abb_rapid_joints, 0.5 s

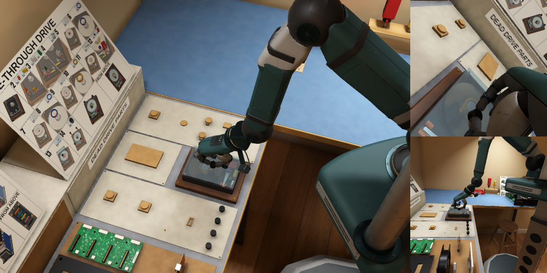R joints -47 49 124 -30 -9, 375 350 54, 7 -6 -100, 59 81 -1, 5, tips 17 32 107, 18 60 108, 7 44 65. Torso joints 740. Base. Camera -340 606 1145, 59 -19 -79, -31 -95 0
MoveAbsJ [-46.9,49.4,123.9,-29.9,-9.0], vmax, fine, tool0;
g_MoveTo 5.1;
Set_thumb [17.4,31.9,106.5];
Set_index [18.3,60.1,108.5];
Set_middle [6.5,44.0,65.4];
Set_torso [740.4];
Set_base [0.0,0.0,0.0];

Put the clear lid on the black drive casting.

MoveAbsJ [-46.9,50.8,123.3,-30.8,-8.9], vmax, fine, tool0;
g_MoveTo 4.0;
Set_thumb [16.5,31.9,106.7];
Set_index [18.4,59.0,108.2];
Set_middle [6.5,44.0,64.5];
